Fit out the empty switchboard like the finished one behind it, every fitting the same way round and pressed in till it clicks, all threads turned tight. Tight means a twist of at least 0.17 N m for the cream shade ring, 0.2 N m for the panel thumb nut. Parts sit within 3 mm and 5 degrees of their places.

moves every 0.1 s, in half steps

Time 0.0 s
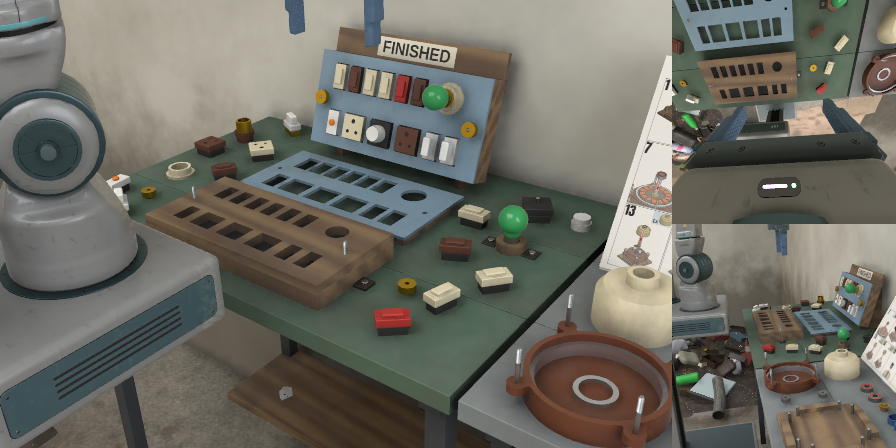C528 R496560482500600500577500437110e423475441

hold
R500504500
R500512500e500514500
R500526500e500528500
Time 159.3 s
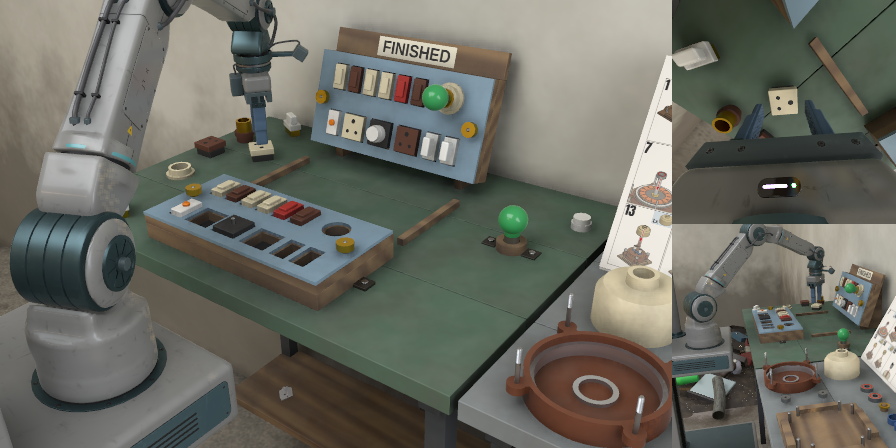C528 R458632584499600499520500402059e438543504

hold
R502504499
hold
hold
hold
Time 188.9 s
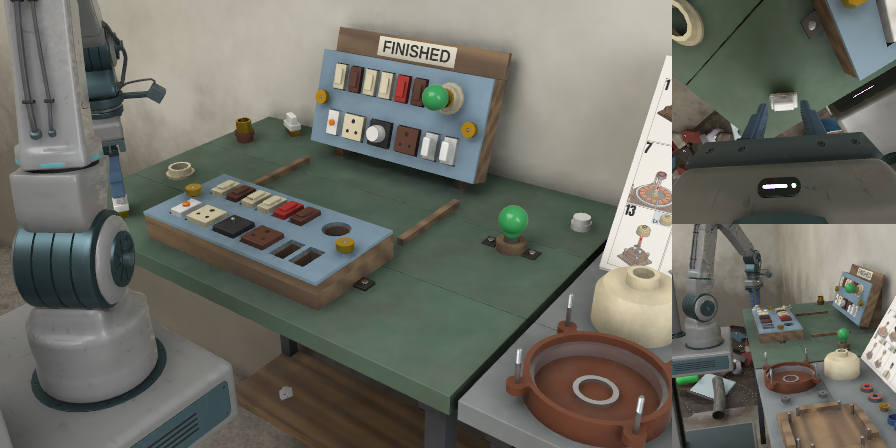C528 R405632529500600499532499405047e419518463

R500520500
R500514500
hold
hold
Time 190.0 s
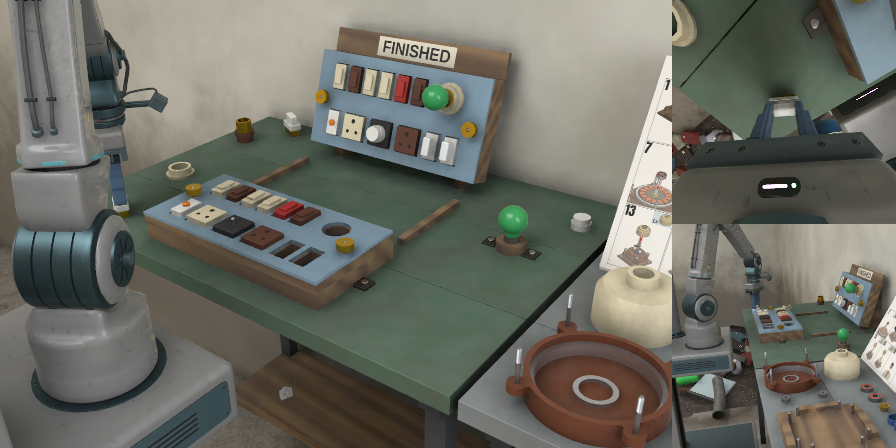C528 R405635529500600499532499405031e419518465

R502480496
R509458492
R531442478
R557438458
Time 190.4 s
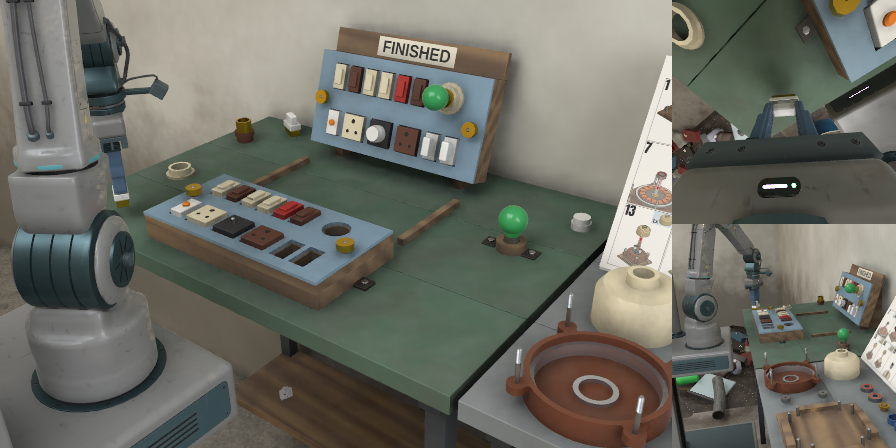C528 R408628527500600499532499405031e419516458

R577444442
R590454432
R597468428497506499500
R600476424497516499500
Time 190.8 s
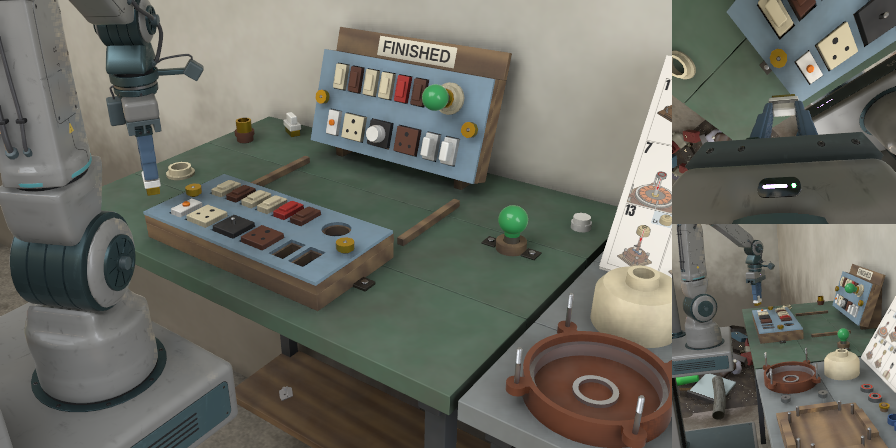C528 R426618514500600499531500405031e418514439

R600484424499532498500
R600488424499548498500
R601494423499560498500
R604498424499566498500
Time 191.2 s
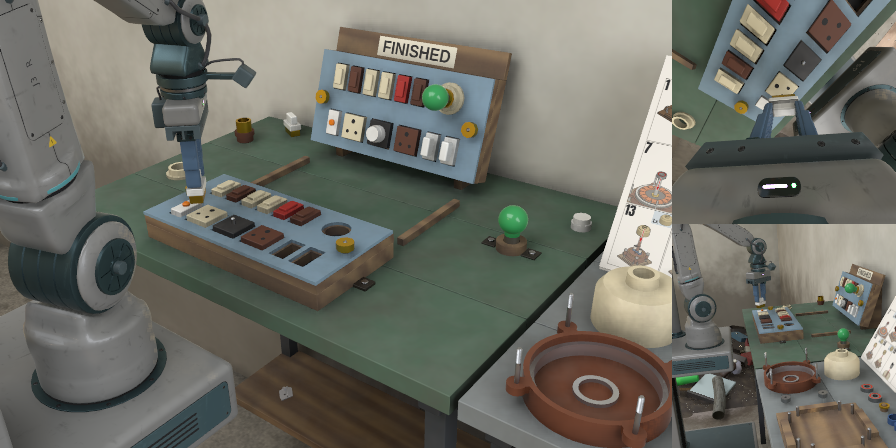C528 R446615498499600499500499400031e415515428

R602504425500570500500e498500488
R601508426500568500500
R594514430499560498500
R584518438499552498500
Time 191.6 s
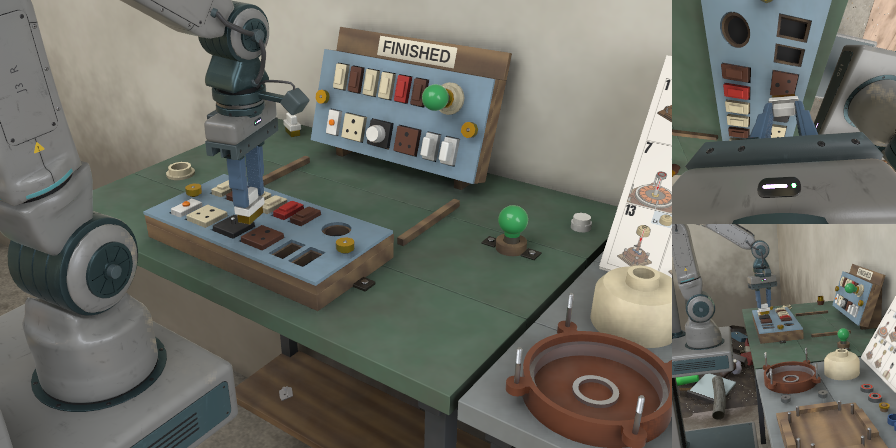C528 R467616483499600500455500411031e414515427

R565522453499538498500
R547524466499524498500
R526522481499512498500
R513516490499506498500
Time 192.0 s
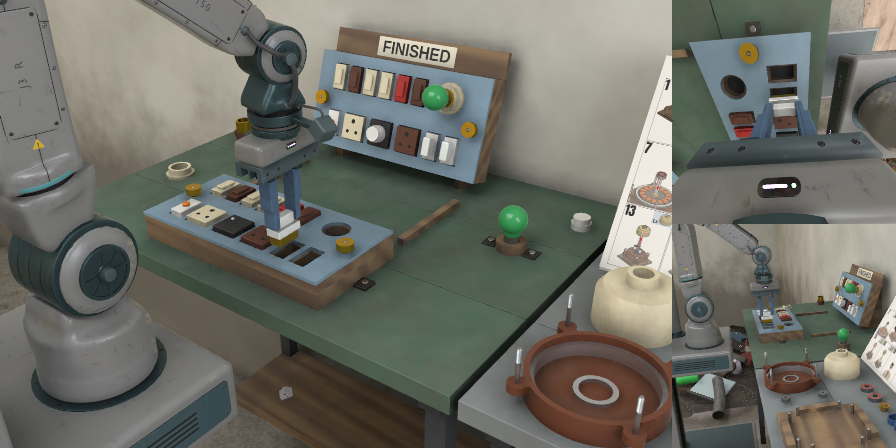C528 R477621475499600500438500422031e418514432

R506510499
hold
hold
hold
R500500500
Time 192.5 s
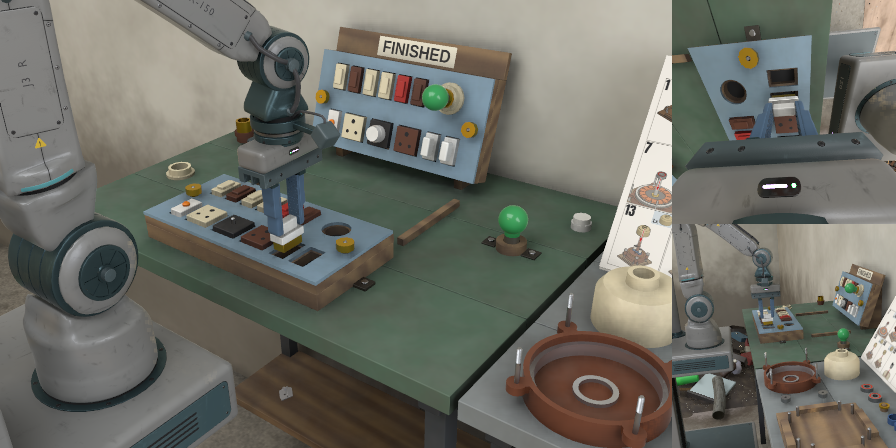C528 R477622475500600500437500422031e419514433

R500504500
R500510500
R500512500
R500512500
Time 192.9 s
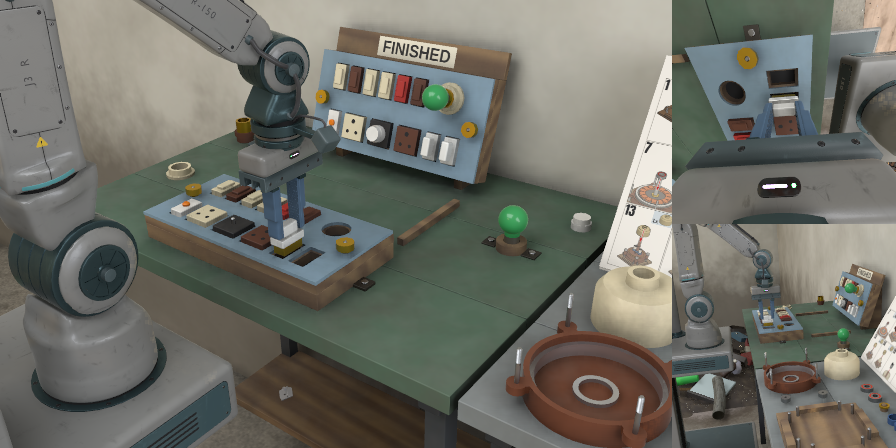C528 R478624475500600500437500422031e419514434

R500510500
R500510500
R500512500
R500514500
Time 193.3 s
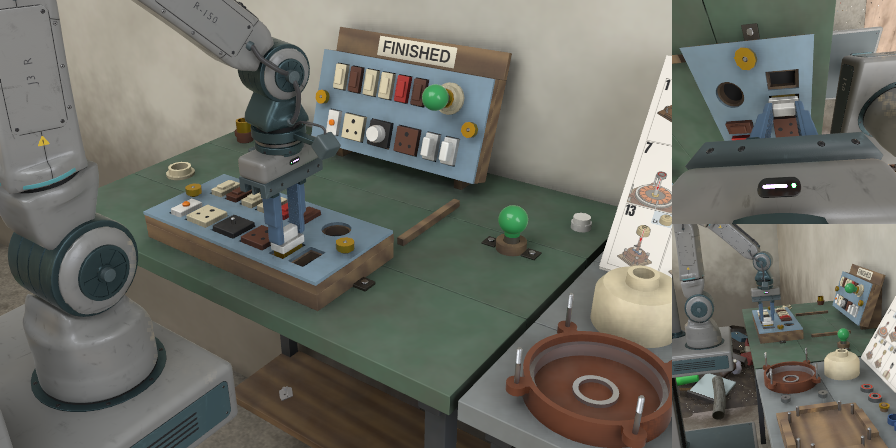C528 R477626475500600500437500422031e420514435

R500514500
R500514500
R500518500
R500520500
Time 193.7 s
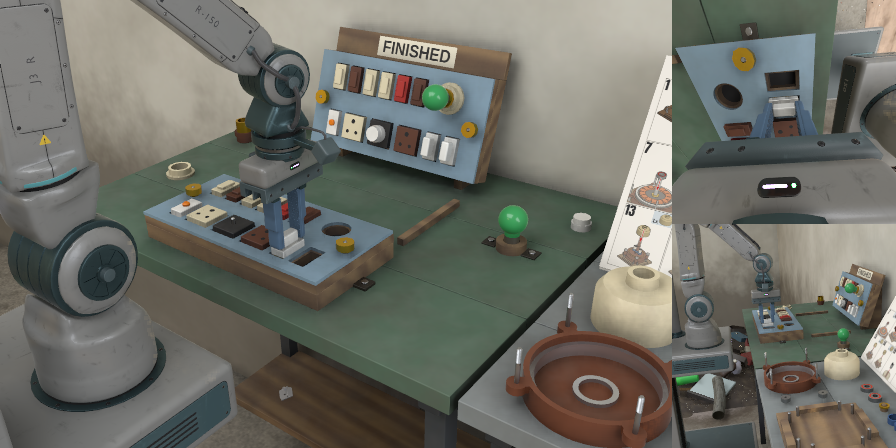C528 R477628475500600500437500422031e421514436

R500518500
R500522500
R500528500500500500500
R500532500
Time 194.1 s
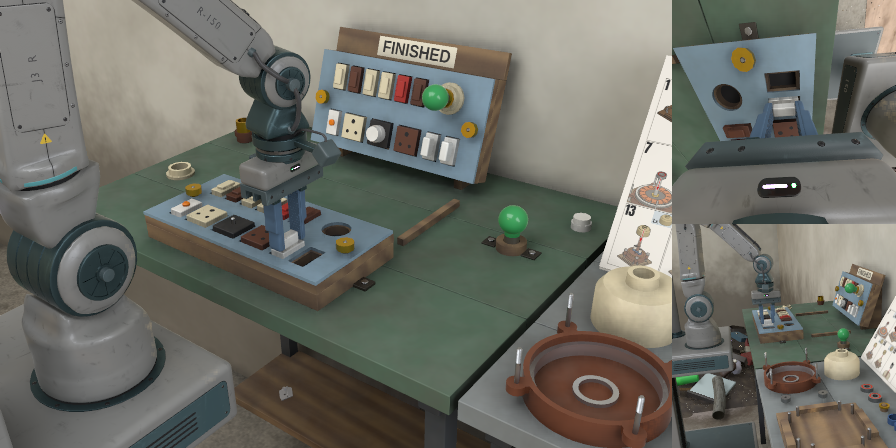C528 R477628475500600500437500422031e422514437

R503500501
hold
hold
R500502500
